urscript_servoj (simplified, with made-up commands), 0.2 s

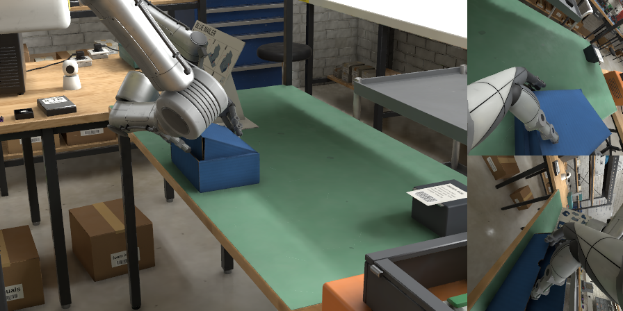R joints 35 15 -98 97 -19 -54 23, 400 148 872, 62 -4 -78, 2 100 -3, 104, tips 9 -10 133, 24 112 135, 7 113 135, -11 114 131. L joints 38 55 -71 80 133 -33 13, 538 221 883, -39 -83 -39, -84 15 52, 104, tips 9 10 133, 24 -111 135, 6 -113 135, -12 -113 131. Torso joints 925. Base. Camera -109 -1514 1477, 35 87 -35, 93 -37 -2
right: servoj([0.6098, 0.2557, -1.7187, 1.6965, -0.3354, -0.9478, 0.4031])
right: rq_move(0)
right: set_thumb([0.009, -0.010, 0.133])
right: set_index([0.024, 0.112, 0.135])
right: set_middle([0.007, 0.113, 0.135])
right: set_ring([-0.011, 0.114, 0.131])
left: servoj([0.6624, 0.9581, -1.2341, 1.4015, 2.3266, -0.5726, 0.2278])
left: rq_move(0)
left: set_thumb([0.009, 0.010, 0.133])
left: set_index([0.024, -0.111, 0.135])
left: set_middle([0.006, -0.113, 0.135])
left: set_ring([-0.012, -0.113, 0.131])
set_torso([0.925])
set_base([0.000, 0.000, 0.0000])

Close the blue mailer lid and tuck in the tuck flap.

right: servoj([0.5906, 0.2542, -1.7234, 1.7260, -0.3501, -0.9891, 0.4007])
right: set_index([0.024, 0.113, 0.135])
right: set_middle([0.007, 0.112, 0.135])
right: set_ring([-0.014, 0.110, 0.132])
left: servoj([0.6423, 0.9565, -1.2173, 1.4055, 2.3282, -0.5640, 0.2011])
left: set_thumb([0.008, 0.010, 0.133])
left: set_index([0.024, -0.113, 0.135])
left: set_ring([-0.014, -0.108, 0.132])
set_base([0.000, 0.000, 0.0001])
